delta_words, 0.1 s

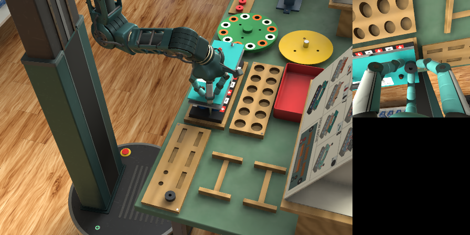R 22 994 992, 0 100 0, -86 0 -51, 30, tips 0 -26 152, 19 11 151, -19 11 152. Base. Camera 1114, -6 74 67, 100 8 0

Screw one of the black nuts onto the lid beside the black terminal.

R right 0 ccw 26 close 1t500502500i500500500m501500500 B500500500
